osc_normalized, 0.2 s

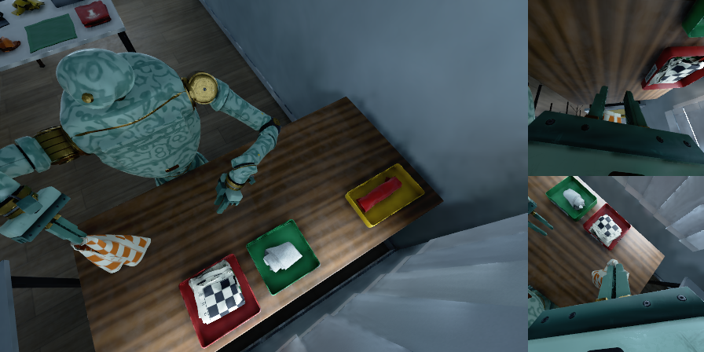R 444 -215 434, 53 20 -83, 73 -60 32, 3. L 437 103 150, 11 -64 -76, 96 -12 24, 30. Base. Camera 757 117 1005, -37 21 -91, 50 87 0

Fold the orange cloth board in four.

[-0.017, 0.083, 0.053, -0.107, -0.050, 0.179, 0.93, 0.000, 0.000, 0.000, 0.000, 0.000, 0.000, 0.46, 0.000, 0.000, 0.000]
